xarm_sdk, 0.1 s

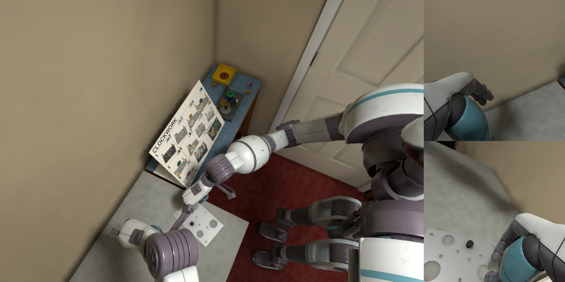R 523 51 874, 0 0 -100, 74 67 1, 10, tips 22 36 154, 23 79 155, 9 54 93. L 595 249 1149, 0 0 -100, -100 0 0, 119, tips 21 14 152, 30 -130 154, 6 -130 154. Base. Camera 403 280 1897, 12 -47 -88, -96 -28 2
right.set_servo_cartesian([523.1, 50.8, 874.3, 179.6, 0.0, 132.1])
right.set_gripper_position(74)
right.move_thumb(21.5, 36.0, 153.7)
right.move_index(23.3, 79.2, 155.1)
right.move_middle(8.8, 54.2, 92.5)
left.set_servo_cartesian([595.4, 248.6, 1148.7, 180.0, 0.1, -90.0])
left.set_gripper_position(850)
left.move_thumb(21.4, 13.6, 151.9)
left.move_index(29.9, -129.7, 153.6)
left.move_middle(5.8, -130.2, 154.5)
base.move(0.0, 0.0, 0.0)

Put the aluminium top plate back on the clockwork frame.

right.set_servo_cartesian([522.1, 100.6, 859.0, 179.1, 0.0, 137.2])
right.set_gripper_position(70)
right.move_thumb(21.7, 36.1, 153.8)
right.move_index(23.3, 79.9, 155.2)
right.move_middle(8.8, 53.5, 92.2)
left.set_servo_cartesian([595.4, 248.6, 1148.8, 180.0, 0.0, -90.0])
left.move_thumb(21.4, 13.5, 151.9)
left.move_index(29.9, -129.6, 153.6)
left.move_middle(5.8, -130.1, 154.5)
base.move(0.0, 0.1, 0.0)
